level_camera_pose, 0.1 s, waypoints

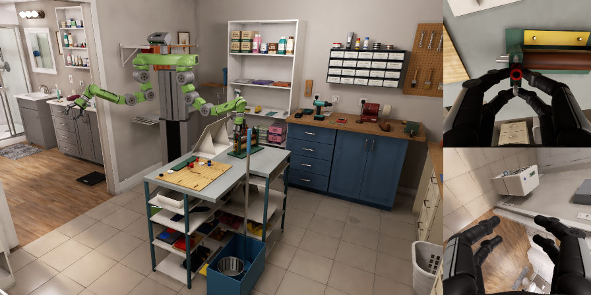R -1138 564 2164, -56 70 -44, -55 -71 -44, 53, tips 19 -34 146, 18 35 146, -18 35 146, -18 -34 146. L 146 711 2176, 1 100 1, 66 -1 75, 13, tips 18 13 146, 18 -16 146, -18 -5 146, -18 6 146. Base. Camera 896, 0 35 94, 100 -1 0
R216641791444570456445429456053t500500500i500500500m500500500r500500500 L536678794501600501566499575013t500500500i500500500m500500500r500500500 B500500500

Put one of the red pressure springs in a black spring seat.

R216641791444570456445429457053 L536680794500600500565500576001t500489495i500517493m500518490r500482490
